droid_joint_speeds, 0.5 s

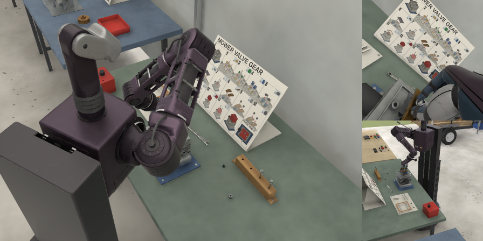R joints 112 -7 -128 120 72 -81 158, 397 29 189, 5 -3 -100, 86 -51 6, 3, tips 13 28 105, 13 51 106, 5 37 56, -8 34 50, -18 34 45. Torso joints 735. Base. Camera -376 -467 1080, 62 34 -70, 49 -87 1

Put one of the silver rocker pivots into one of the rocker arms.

[0.00, 0.00, 0.00, 0.00, 0.00, 0.00, 0.00, 0.89, 0.000, -0.008, -0.001, -0.002, 0.005, 0.000, 0.000, 0.000, 0.000, 0.000, 0.000, 0.000, 0.000, 0.000, 0.000, 0.000, 0.000, 0.000, 0.000]
